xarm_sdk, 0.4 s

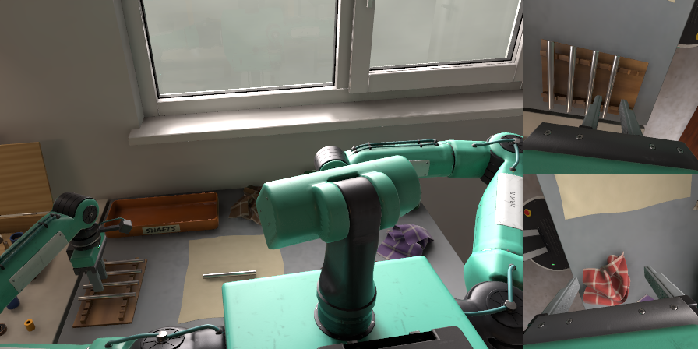R 457 -99 134, -1 0 -100, 100 -7 -1, 110. L 481 457 83, 0 -1 -100, -100 6 0, 30. Base. Camera -327 146 829, 85 -10 -52, -14 -99 -4
right.set_servo_cartesian([457.4, -98.7, 134.0, -179.6, 0.1, 86.1])
right.set_gripper_position(850)
left.set_servo_cartesian([481.3, 456.8, 82.8, 180.0, -0.3, -93.3])
left.set_gripper_position(234)
base.move(0.0, 0.0, 0.0)

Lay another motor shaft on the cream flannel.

right.set_servo_cartesian([457.3, -98.8, 134.0, -179.6, 0.1, 86.1])
left.set_servo_cartesian([483.2, 452.7, 83.5, 180.3, -0.1, -94.7])
